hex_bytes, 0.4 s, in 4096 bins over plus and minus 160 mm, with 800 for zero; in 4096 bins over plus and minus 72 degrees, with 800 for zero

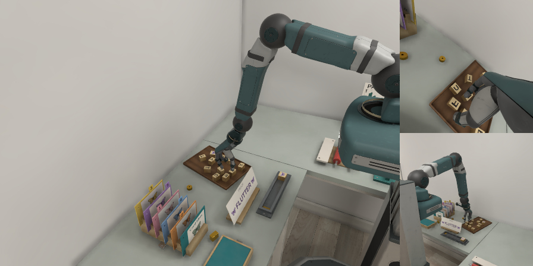R 69 776 923, 17 96 -20, -76 26 60, 25, tips 15 19 124, 15 75 125, 6 44 74. Camera 847, -3 54 84, 100 6 0

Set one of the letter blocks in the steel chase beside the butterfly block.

835855915800800800D137FD8417FF8017C37FF800800800
